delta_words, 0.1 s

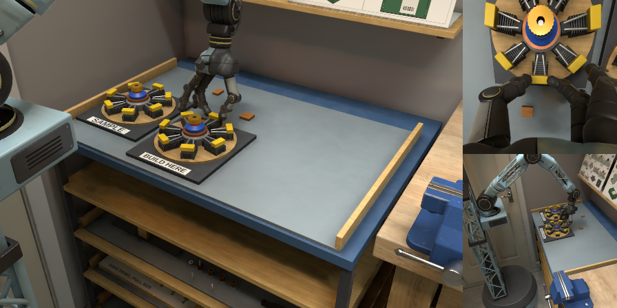R -49 644 1234, -9 97 -23, -82 6 57, 29, tips 0 -28 175, 30 94 176, 0 24 177, -30 94 177. Camera 718, 0 54 84, 100 0 0

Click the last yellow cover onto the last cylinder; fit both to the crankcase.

R down 2 tipaway 0 open 3t500498500i500501500m500501500r500500500
